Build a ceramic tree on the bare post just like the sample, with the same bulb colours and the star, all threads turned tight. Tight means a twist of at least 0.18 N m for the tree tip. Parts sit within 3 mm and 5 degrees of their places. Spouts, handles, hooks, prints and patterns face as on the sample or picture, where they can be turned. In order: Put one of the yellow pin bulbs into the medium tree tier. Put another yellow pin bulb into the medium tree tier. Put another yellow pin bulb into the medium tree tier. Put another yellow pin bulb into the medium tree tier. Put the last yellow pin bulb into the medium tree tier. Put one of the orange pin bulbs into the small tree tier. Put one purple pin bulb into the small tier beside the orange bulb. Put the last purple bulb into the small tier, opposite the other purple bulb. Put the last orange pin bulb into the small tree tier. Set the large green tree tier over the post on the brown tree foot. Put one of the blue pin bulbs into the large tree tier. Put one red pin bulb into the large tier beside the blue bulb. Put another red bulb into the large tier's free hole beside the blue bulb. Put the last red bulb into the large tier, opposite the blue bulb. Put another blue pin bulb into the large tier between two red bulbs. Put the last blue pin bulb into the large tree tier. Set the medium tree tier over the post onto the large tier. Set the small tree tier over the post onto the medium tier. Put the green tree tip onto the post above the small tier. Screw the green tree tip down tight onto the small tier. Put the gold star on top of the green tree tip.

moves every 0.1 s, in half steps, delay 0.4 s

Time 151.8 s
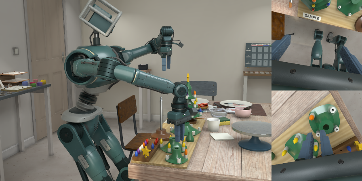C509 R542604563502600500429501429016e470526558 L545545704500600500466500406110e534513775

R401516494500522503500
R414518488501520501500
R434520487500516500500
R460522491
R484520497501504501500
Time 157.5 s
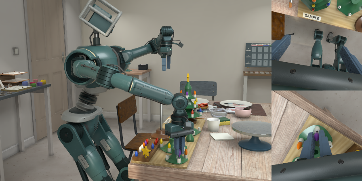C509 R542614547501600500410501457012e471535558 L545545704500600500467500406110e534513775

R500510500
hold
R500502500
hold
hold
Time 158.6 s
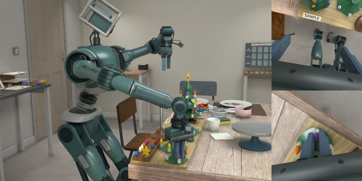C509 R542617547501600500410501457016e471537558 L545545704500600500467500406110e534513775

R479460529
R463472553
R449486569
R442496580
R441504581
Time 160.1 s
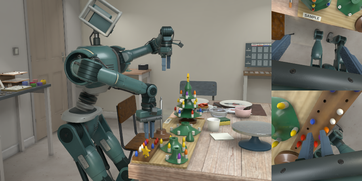C509 R513609589502600500410502457016e453527551 L545545704500600500467500406110e534513775

hold
R501502499
R501512499
R501522501
R500528500
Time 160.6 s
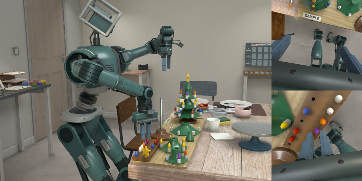C509 R509613594502600500410502457016e454529551 L545545704500600500467500406110e534513775

R500526500
R500518500
R500510500
R500504500
hold
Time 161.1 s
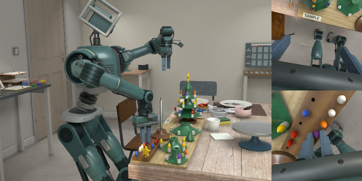C509 R510617594501600500410501457016e455530551 L545545704500600500466500406110e534513775

hold
R500500500499500501494
hold
R501500499500500500495
hold
R500500500
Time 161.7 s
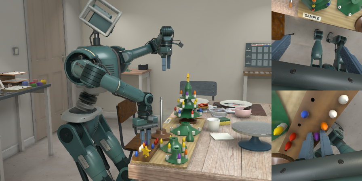C509 R509620594501600500410501457016e456532551 L545545704500600500467500406110e534513775

hold
hold
R500482500
R501466499
R511456491
R522458482
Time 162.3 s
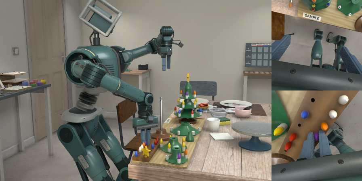C509 R510620594501600500410501457012e456532552 L545545704500600500467500406110e534513775

R542464465e506482503
R558474450e520484507
R569484441e530492511
R573492439e536498514
R573496439
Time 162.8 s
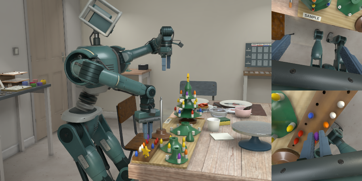C509 R513610591501600500410501457012e454528551 L545545704500600500467500406110e534513775

R569502441
R557516452
R542526465
R523526480
R508520491
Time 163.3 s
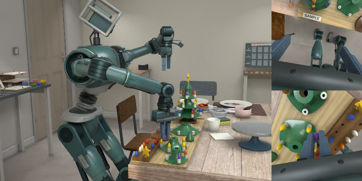C509 R532607574501600500410501457012e463527554 L545545704500600500467500406110e534513775

R501512499
hold
hold
hold
R499502499
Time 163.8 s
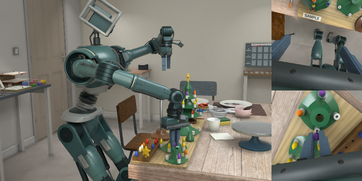C509 R540612567501600500410501456012e470531557 L545545704500600500466500406110e534513775

R499504499
R499508501
R499510501
R500512500
R500512500
R500510500
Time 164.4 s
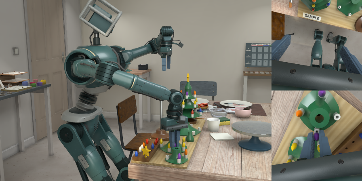C509 R539613567501600500410501457012e470531557 L545545704500600500466500406110e534513775

R500510500
R500512500
hold
R500502500
hold
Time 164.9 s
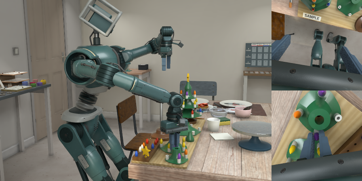C509 R539616567501600500410501457012e470533558 L545545704500600500467500406110e534513775

hold
R500500500500500500510
R500500500500500500504
R500494500
R500476500
R493462505
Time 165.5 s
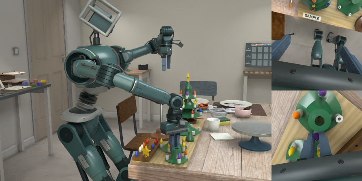C509 R539617567501600500410501457012e470533558 L545545704500600500467500406110e534513775

R477462514
R456472525
R433486539e452482479
R415496550e446482479
R408498555
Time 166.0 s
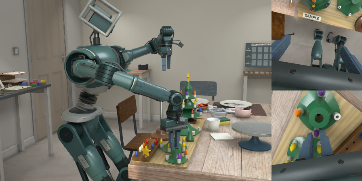C509 R539613568501600500410501457016e469531557 L545545704500600500467500406110e534513775

R412502553
R425506545
R444512533
R467518519
R488518508
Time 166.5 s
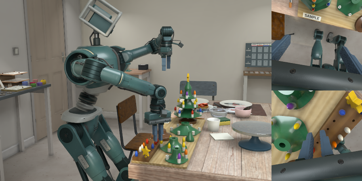C509 R520609579501600500410501456016e455527551 L545545704500600500467500406110e534513775

hold
R500502500
hold
hold
R500512500
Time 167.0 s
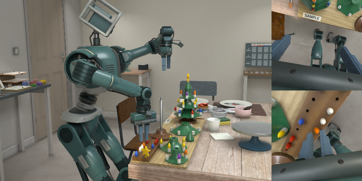C509 R507612587501600500410501457016e448529550 L545545704500600500467500406110e534513775

R500524500
R500528500
R500526500
R500520500
R500512500
R500504500
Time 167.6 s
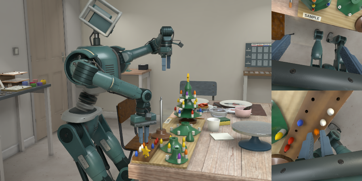C509 R507615587501600500410501457016e449530550 L545545704500600500466500406110e534513775

hold
R500500500500500500494
R500500500
R500500500500500500496
hold
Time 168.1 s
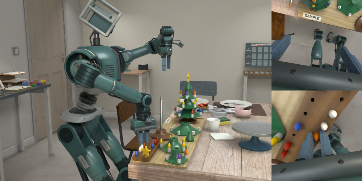C509 R507620587501600500410501457016e451531550 L545545704500600500467500406110e534513775

R500500500500500500496
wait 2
R500482500
R503466497500498500500
R512462484500492500500
R524468470500484500500
R536480454500474500500e504484501
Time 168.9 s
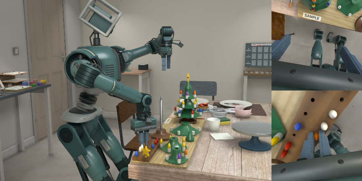C509 R507619587501600500410501457012e451531550 L545545704500600500467500406110e534513775

R545488444500468500500
R548494441499466499500
R549496439499464499500
R549496439500464500500
R548496441500464500500
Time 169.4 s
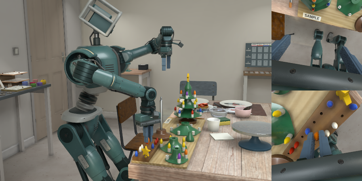C509 R513611579501600500418501443012e449528550 L545545704500600500466500406110e534513775

R542500444497466500500
R538504451497472500500
R525512469499482499500
R511516485499490499500
R501512496500496500500
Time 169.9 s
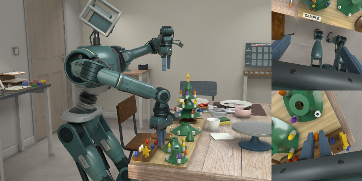C509 R526610562501600500441501419012e456528551 L545545704500600500467500406110e534513775

hold
hold
hold
R500502500
R500506500
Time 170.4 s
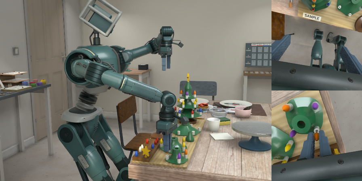C509 R530613556501600499451500413012e460530553 L545545704500600500467500406110e534513775

R501510501
R501510501
R500510500
R500512500
R500512500
R500512500
